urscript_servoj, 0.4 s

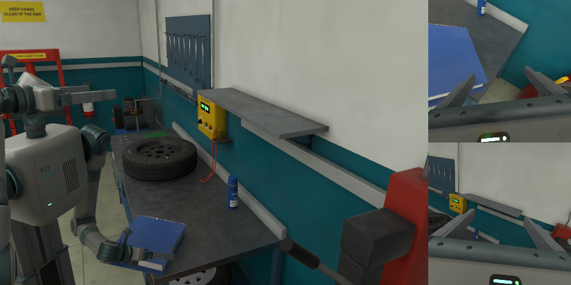R joints 90 32 -14 130 -87 75 35, 402 -61 1717, 34 94 -7, 94 -34 5, 128. L joints -16 -4 -34 117 -71 -97 -75, 378 211 936, 42 73 -54, 89 -22 41, 128. Torso joints 916. Camera 1006 -715 1890, -35 87 -36, 93 37 0
servoj([1.5782, 0.5501, -0.2430, 2.2635, -1.5192, 1.3122, 0.6095]) # right
rq_move(0) # right
servoj([-0.2801, -0.0755, -0.5918, 2.0476, -1.2418, -1.6942, -1.3134]) # left
rq_move(0) # left
set_torso([0.916])

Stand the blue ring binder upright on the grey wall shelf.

servoj([1.5772, 0.5503, -0.2428, 2.2639, -1.5195, 1.3119, 0.6091]) # right
servoj([-0.2971, 0.0054, -0.7256, 1.8675, -1.4323, -1.7004, -1.5951]) # left
